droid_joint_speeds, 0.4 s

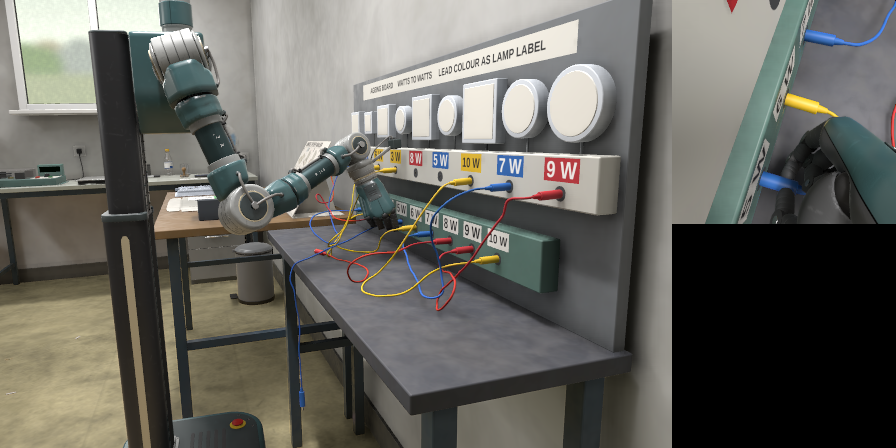R joints 17 12 -23 104 0 -98 127, 544 -105 856, 46 45 -77, 1 -87 -50, 0, tips 15 36 105, 18 57 108, 7 45 63, -10 43 56, -22 42 51. Torso joints 751. Base. Camera 124 -1269 1085, 22 96 -18, 97 -23 -3

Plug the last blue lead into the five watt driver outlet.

[0.00, 0.00, 0.00, 0.00, 0.00, 0.00, 0.00, 1.00, 0.000, 0.000, 0.000, 0.000, 0.000, 0.000, 0.000, 0.000, 0.000, 0.000, 0.000, 0.000, 0.000, 0.000, 0.000, 0.000, 0.000, 0.000, 0.000]
